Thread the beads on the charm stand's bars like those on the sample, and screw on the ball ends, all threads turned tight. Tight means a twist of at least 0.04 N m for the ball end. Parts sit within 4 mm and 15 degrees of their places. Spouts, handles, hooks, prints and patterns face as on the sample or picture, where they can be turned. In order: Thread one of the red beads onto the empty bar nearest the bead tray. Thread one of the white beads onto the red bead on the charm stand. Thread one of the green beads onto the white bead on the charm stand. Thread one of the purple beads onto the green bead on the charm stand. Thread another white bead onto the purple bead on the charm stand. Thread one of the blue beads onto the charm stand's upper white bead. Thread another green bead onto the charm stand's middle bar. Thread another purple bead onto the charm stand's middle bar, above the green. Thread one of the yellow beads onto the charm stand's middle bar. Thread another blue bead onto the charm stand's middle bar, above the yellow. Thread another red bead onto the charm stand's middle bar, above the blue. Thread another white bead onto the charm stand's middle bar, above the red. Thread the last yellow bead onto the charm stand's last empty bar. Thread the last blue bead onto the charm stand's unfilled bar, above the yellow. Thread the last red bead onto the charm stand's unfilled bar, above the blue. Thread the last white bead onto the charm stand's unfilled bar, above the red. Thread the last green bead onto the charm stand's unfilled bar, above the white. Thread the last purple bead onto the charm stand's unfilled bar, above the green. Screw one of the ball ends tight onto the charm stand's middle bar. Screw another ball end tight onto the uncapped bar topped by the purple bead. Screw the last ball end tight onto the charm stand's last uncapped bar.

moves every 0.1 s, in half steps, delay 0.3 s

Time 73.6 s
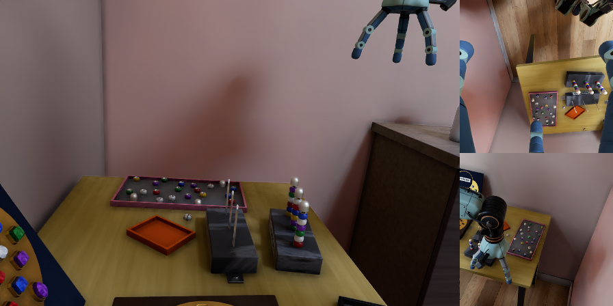C516 R588495438499600500449500414142t500418647i571541647m429541647e615415358

hold
B502498505
B508494516
B516488532
B523482546
B529478558
B533475566
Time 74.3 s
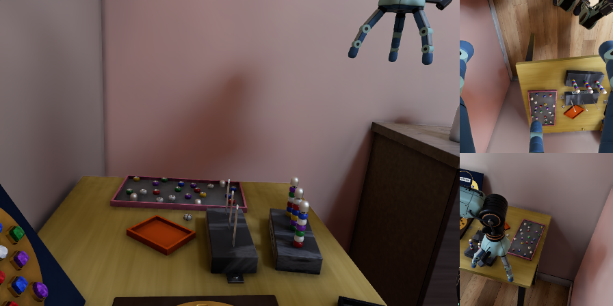C516 R583494439499600501454500411142t500418647i571541647m429541647e614415361

B535474570
B534475568
B531477564
B527480556
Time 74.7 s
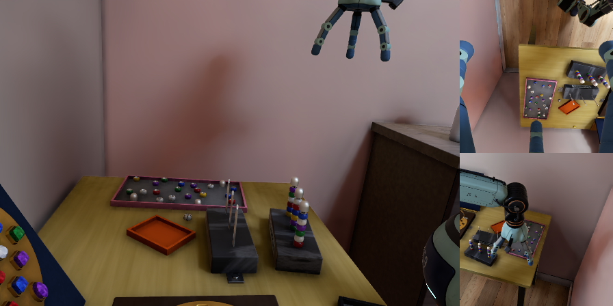C516 R560495447499600500472500404142t500418647i571541647m429541647e606415376

B522484544
B514489529
B506495514
hold
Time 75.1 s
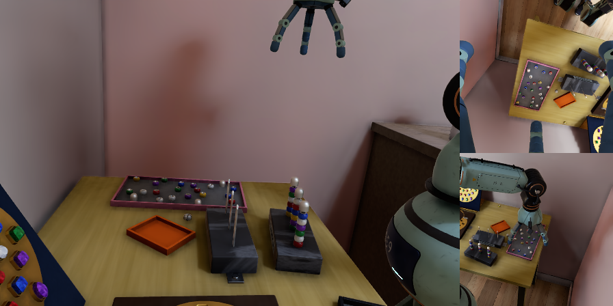C516 R539495450500600500488500401142t500418647i571541647m429541647e597415387

hold
hold
hold
hold
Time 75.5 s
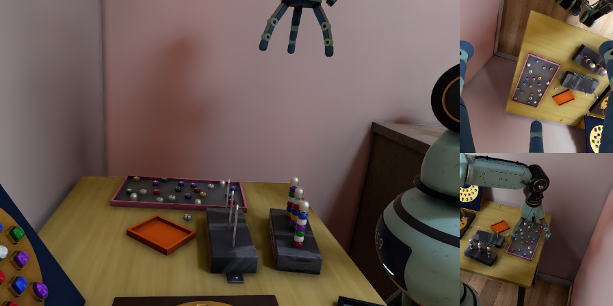C516 R537494449499600500491500400142t500418647i571541647m429541647e595415388

hold
hold
hold
hold
hold
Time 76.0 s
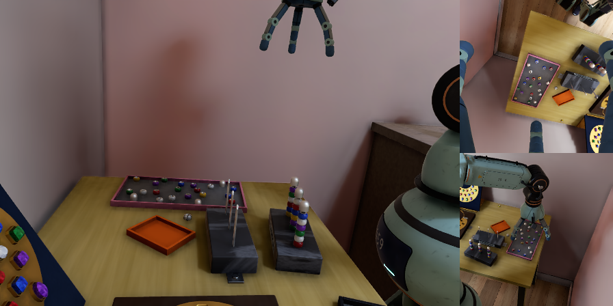C516 R537495449499600500491500400142t500418647i571541647m429541647e595415388

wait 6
R489516497500502500500t500509500i492495500m508495500
R477534491500506500500t500512500i490494500m510494500
R461554485500510500500t500511500i490495500m510495500
R450568479500514500500t500508499i491495499m509495499
R445576478500514500500t500506500i492495500m508495500
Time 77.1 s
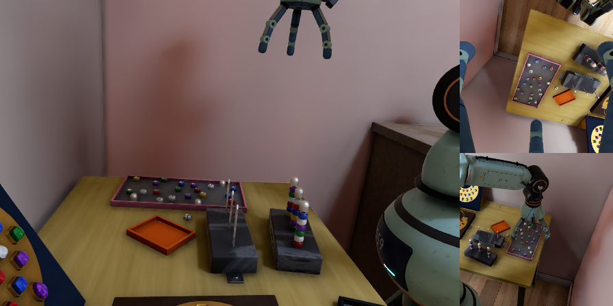C516 R534498449499600500489500401132t500426647i564537647m436537647e594415390

R445576478500514500500t500505500i497498500m503498500
R445578478500516502500t500506500i497498500m503498500
R445580476500516502500t500504501i488493500m512493500
R445578478500514502500t500500499i498499500m502499500
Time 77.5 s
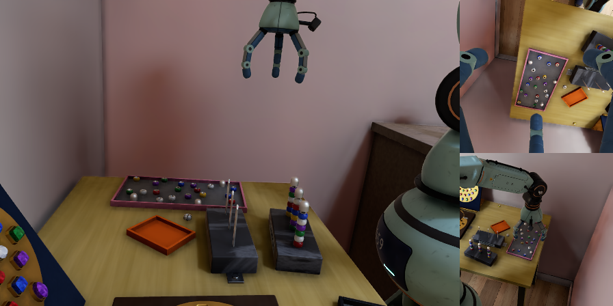C516 R523514444500600500478500402112t500435647i555532647m445532647e586417396

R447576478500514500500t500501500i499499500m501500500
R447576478500514500500i504503500m496503500
R450572479500514502500
R461554485500512502500
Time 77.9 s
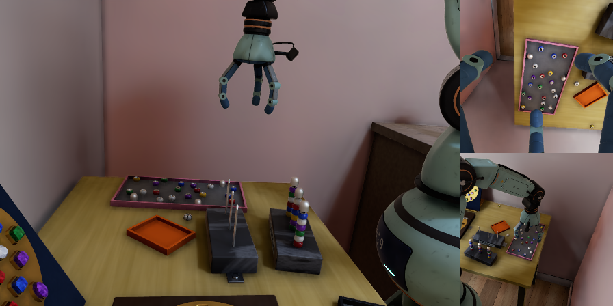C516 R511531439501600500467500406103t500437647i550529647m450529647e573421402

R475536490
R488518495499502502500
R496506499
hold
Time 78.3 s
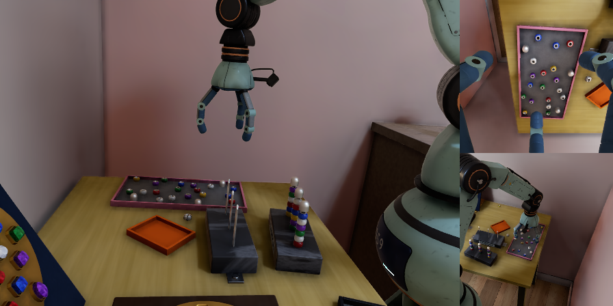C516 R502544436501600500460501409106t500439647i552531647m448531647e562427406

hold
R491506496500506500500t500508500i496497500m504497500
R480514493500510500500t500514500i491494500m509494500
R475518490500510500500i491494500m509494500
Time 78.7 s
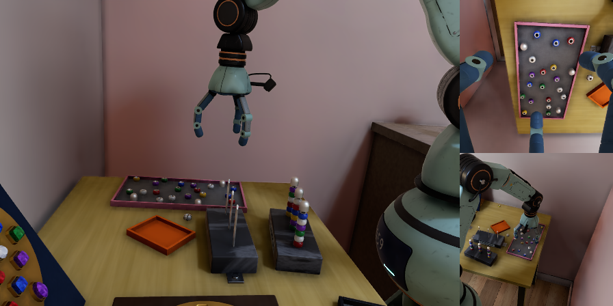C516 R502544436500600500459500409106t500439647i552531647m448531647e561427406

R475518490500512500500i490494500m510494500
R475518490500512500500i490494496m510494496
R473518490500512500500t500502500i490494493m510494493
R475518492500512500500t500509494i490494489m510494489
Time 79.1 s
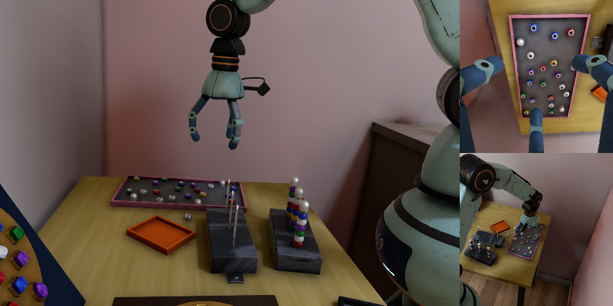C516 R497548434500600500452500412083t500452647i543525647m457525647e557430407

R475518492500512502500t500512490i489494489m511494489
R475520490500512502500t500512489i490495492m510495492
R475518490500512500500t500512491i490495496m510495496
R475518490500510500500i492495498m508495498
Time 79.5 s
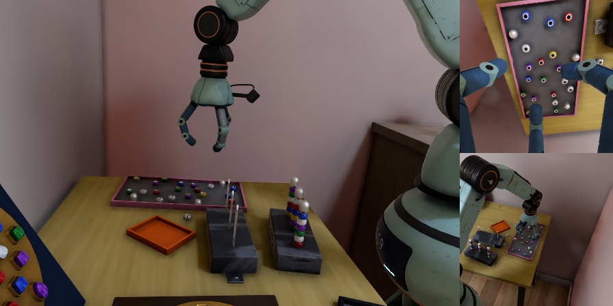C516 R491552432500600500444500417057t500460642i530517637m470517637e552433407

R475518490500510500500t500506497i491494499m509494499
R475518490500512500500t500504499i496497500m505497500
R475518490500512502500t500505499i496498500m504498500
R475518492500512502500t500508500i497499500m502499500
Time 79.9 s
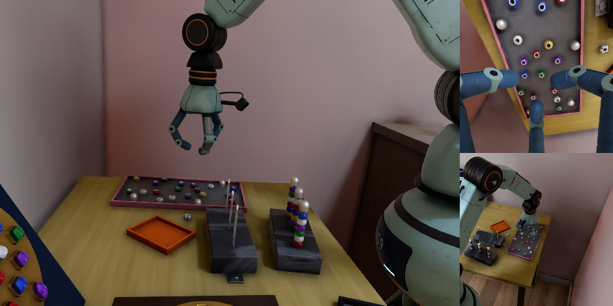C516 R485556430500600500437500422033t500472633i520511632m480511632e547437407

R475518490500512500500t500505500m502499500
R475518490500512500500t500504500
R475518490500512500500t500500499
R477520489500512500500t500503498i495497497m505497497
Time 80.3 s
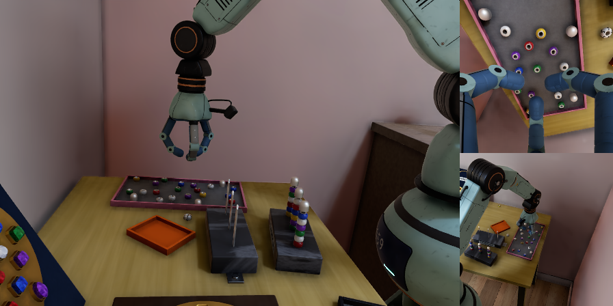C516 R480560427500600500430500428022t500479633i515509632m484509633e542441407

R475518490500512502500t500503500i500500501m501500500
R475518490500512502500t500503499i496498498m504498498
R475518492500510500500t500501501i502501501m498501501
R475520492500510500500m498501501
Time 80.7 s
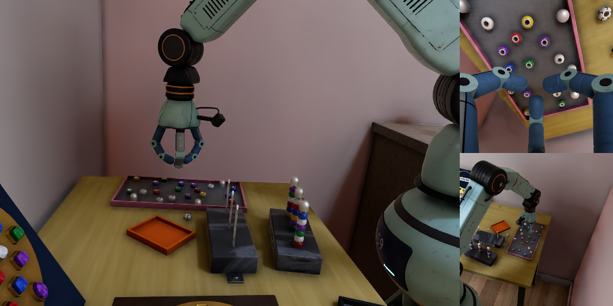C516 R474564425500600500424500435016t500482632i513507631m487507631e538446407

R477518491500510500500i503501501
R482520492500510500500
R486518495
R493512498500502502500
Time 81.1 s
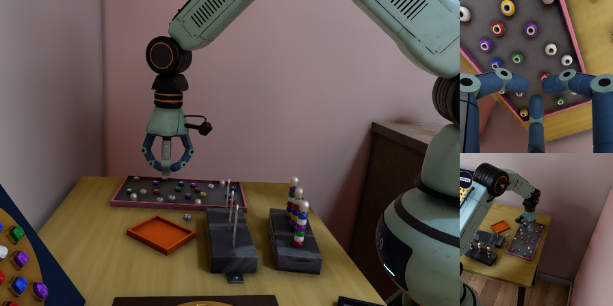C516 R469568423500600500419500441017t500483632i514508632m486508632e534451407

hold
hold
hold
R500504498500514500500
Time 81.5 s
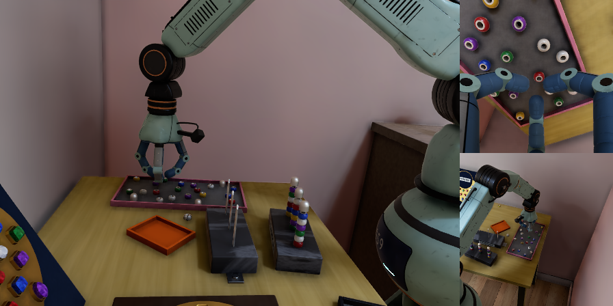C516 R467571422500600500417500444018t500483633i515508632m485508632e532453406

R497508495500526500500
R497510495500530500500
R499510494500532500500
R499510494500532500500
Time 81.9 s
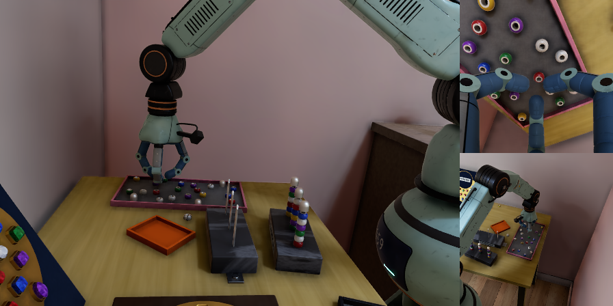C516 R467571422500600500412500452018t500483633i515508632m485509632e531453406

R499508494500528500500
R499504496500516500500
hold
hold
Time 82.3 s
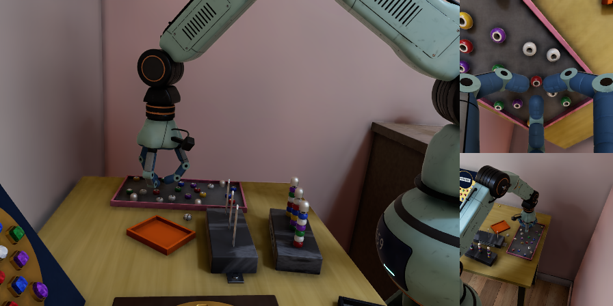C516 R466573421500600500404500474018t500483633i515508632m485509632e530455406

R498510499
R495520497
hold
R498504500
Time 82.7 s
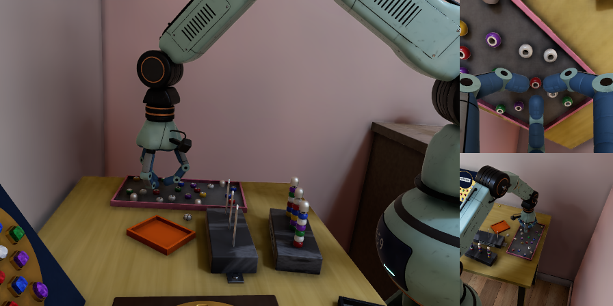C516 R466574420500600500403500475018t500483633i515508632m485509632e530455406

R500500500
hold
hold
R500504500
R500508500
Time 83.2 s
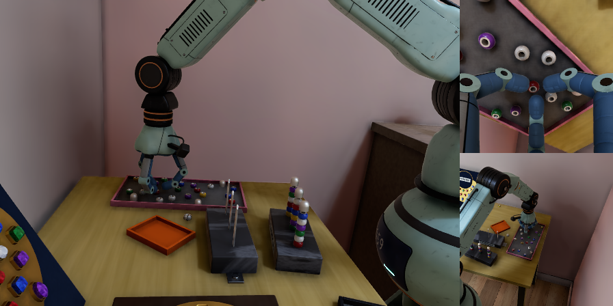C516 R466576420500600500403500475018t500483633i515508632m485509632e529457406

R500508500
R500508500
R500508500
R500508500
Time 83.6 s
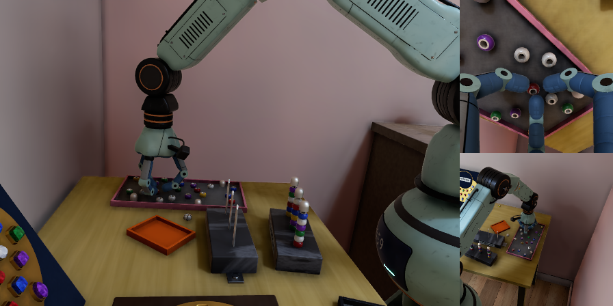C516 R466577420500600500403500475018t500483633i515508632m485509632e529457406

R500498500
hold
hold
hold
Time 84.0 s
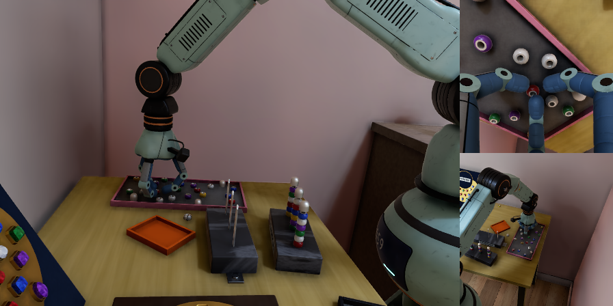C516 R466578420500600500403500475018t500483633i515508632m486508632e528458406

hold
hold
R499502504
R500504508
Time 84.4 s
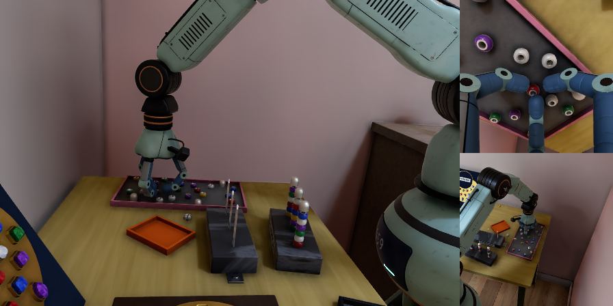C516 R466578420500600500403500475018t500483633i515508632m485508632e528458406

R498504509
R498504509
hold
R500504502m498501502
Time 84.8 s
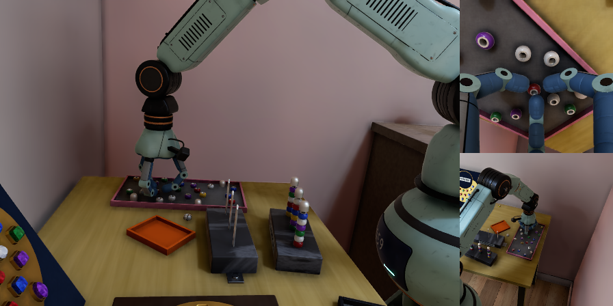C516 R465578422500600500403500475018t500483633i515508632m486508631e528458407

Rt500505500i496498500m502498502
hold
Rt500505500m502498502
Rt500505500i496498500m498501502
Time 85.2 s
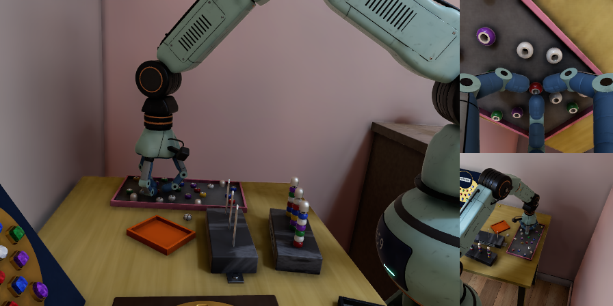C516 R465578422500600500403500475016t500483633i515508632m487508631e528458407

Rt500504500i496498500
Rt500499500i496498500
Rt500500499i499499499m500500501
Rt500500499m501499500
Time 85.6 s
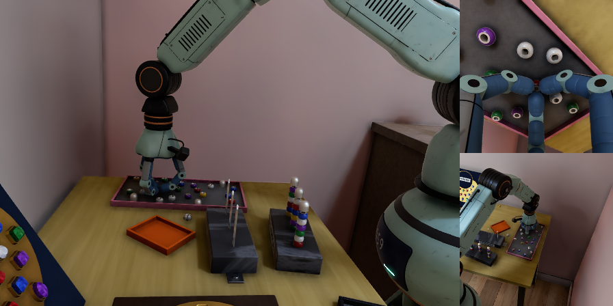C516 R465578422500600500403500475007t500490633i510506633m489506631e528458407

Ri500500499
hold
Rt500501500
hold
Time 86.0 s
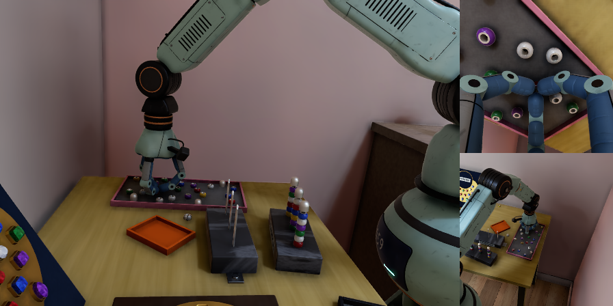C516 R465578422500600500403500475006t500490632i509505632m490505631e528458407

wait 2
R505484497498498500500
R512462491498492500500
R524446482500480500500m501500501
R534440471500470500500
R531450474500472498500t500504501i497498501m503499502
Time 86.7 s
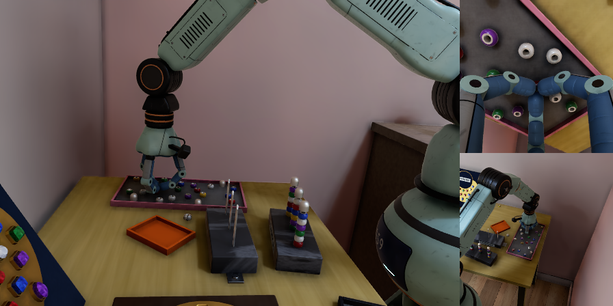C516 R467575421500600499404499473005t500490632i509505632m490505631e530455406

R516474488m504498501
Rt500504501i496498501
R498502500t500503500i496498500m505497500
R497498503500500500500t500501499i499499499m501500499
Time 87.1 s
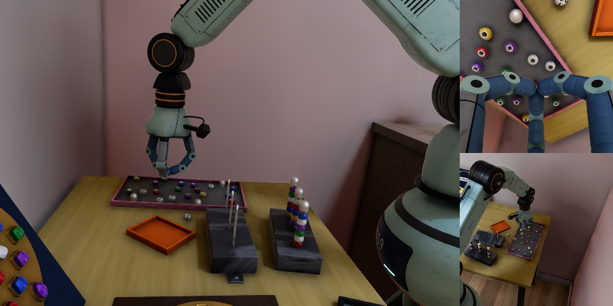C516 R472565417500600500410500456001t500493633i508504633m492505633e537446403

R488494509t500497499i502501499m498501499
R474490519t500492498i506503498m494503498
R460486530t500490500i508504499m493504499
R455484534t500492500
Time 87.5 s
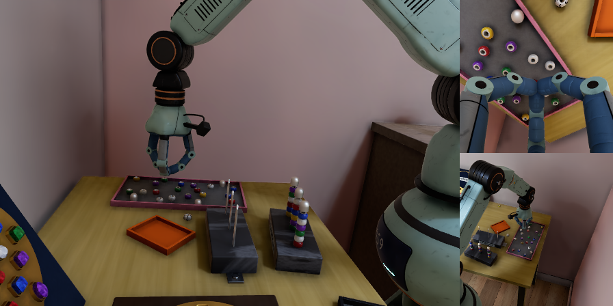C516 R471564417500600500410500456001t500492634i507505634m492505634e536447404

R463488527t500496500i504502500
R476492518
R489496507
R496498501
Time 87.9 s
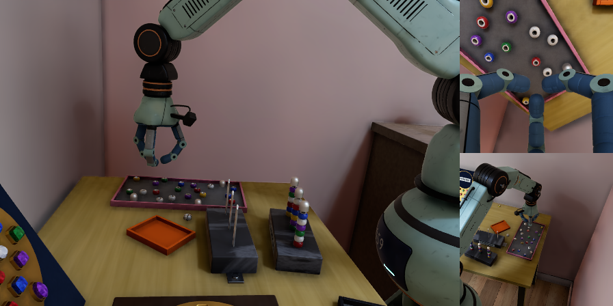C516 R463561424500600499410500456018t500483633i515508633m486508633e533451407

hold
hold
R520500497500492500500
R540500494500482498500
R556502493497474497500
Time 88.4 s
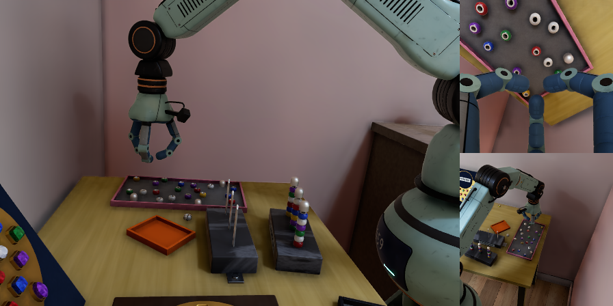C516 R461561425500600500410500456018t500483633i515508632m485509633e532452407

R566506490497470495500
R569508489497468495500
R569510489495468495500
R569514489495466495500
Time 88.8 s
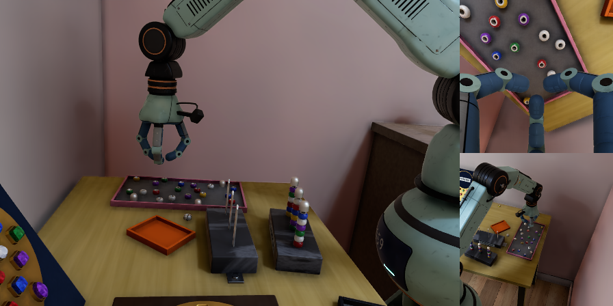C516 R471561423502600499418501443018t500483633i515508632m485509633e537446406

R569518489495466495500
R567522490495468495500
R566524490495468497500
R567526490495468497500
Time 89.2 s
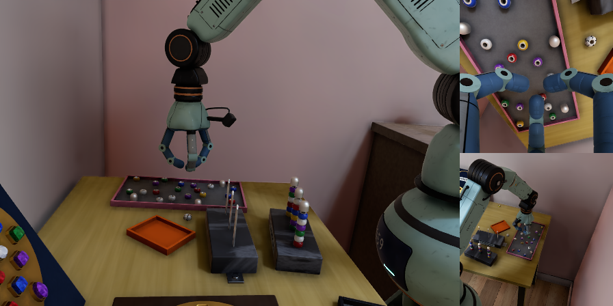C516 R486564421505600496434501425018t500483633i515508632m485509633e543441406

R564526491495470497500
R550526492495476497500
R534522496497484497500
R518514498500492498500
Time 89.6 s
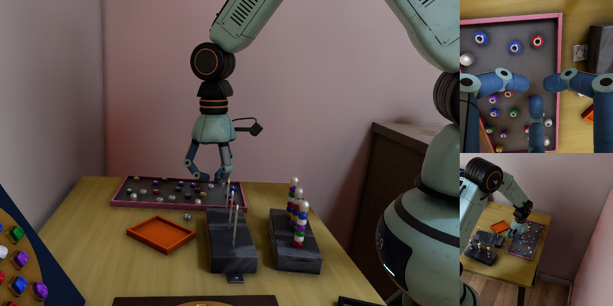C516 R501569418508599494455499411018t500483633i515508632m485509633e545438406

hold
hold
hold
R503512505500508498500
